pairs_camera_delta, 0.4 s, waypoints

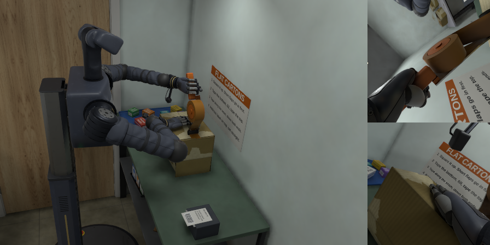R -38 54 1859, 25 65 72, 69 -64 33, 29, tips 51 105 75, 27 144 96, 5 154 101, -17 145 97, -40 123 85. L 96 -163 1707, 100 4 5, -4 -33 94, 0, tips 16 -60 106, 20 -40 78, 4 -34 76, -7 -27 73, -18 -28 73. Base. Camera 1153, 8 -86 -50

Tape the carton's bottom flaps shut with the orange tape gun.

R: position x=-5 y=-7 z=-10 rotation rx=-1.5 ry=-0.6 rz=+2.1 grip=-8 thumb thumb_x=+1 thumb_y=+1 thumb_z=+0 index index_x=-1 index_y=-3 index_z=+4 middle middle_x=-2 middle_y=-12 middle_z=+12 ring ring_x=-1 ring_y=-5 ring_z=+6 little little_x=+0 little_y=+0 little_z=+0 | L: position x=+2 y=+2 z=+2 rotation rx=+0.5 ry=-0.1 rz=+0.1 thumb thumb_x=-3 thumb_y=-20 thumb_z=-20 index index_x=+0 index_y=+3 index_z=-7 middle middle_x=+1 middle_y=+2 middle_z=-5 ring ring_x=+0 ring_y=-1 ring_z=-4 little little_x=+2 little_y=+0 little_z=-3
